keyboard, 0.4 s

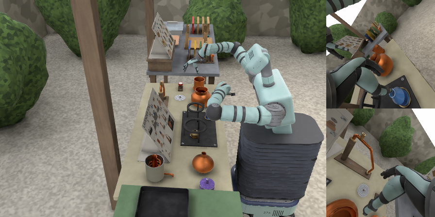R 178 955 1830, 0 100 0, -94 0 35, 81, tips 13 -10 103, 18 89 104, 3 90 105. L 330 1069 1626, -6 99 13, 17 14 -98, 39, tips 13 -13 104, 18 -64 105, 3 -65 106. Base. Camera 1922, -1 57 82, 100 2 0

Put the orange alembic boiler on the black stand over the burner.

L> a28 r34 w81 i12 q8 j2 x8 thumb 0 -6 0 index 0 4 0 middle 0 5 0
